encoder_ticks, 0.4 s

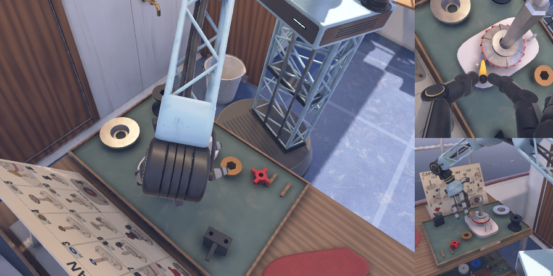R joints -24 63 25 67 141 -85 66, 699 376 112, -14 -50 -86, -98 19 5, 14, tips 0 -21 176, 30 125 157, 0 17 178, -30 124 157. Torso joints 585. Camera 820 709 699, -33 -51 -79, -88 47 7
1775,2766,2338,2806,3656,1079,2804,14,0,-21,176,30,125,157,0,17,178,-30,124,157,585

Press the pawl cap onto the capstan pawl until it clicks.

1774,2768,2337,2804,3656,1080,2805,1,0,-14,176,30,125,156,0,9,178,-30,123,158,585
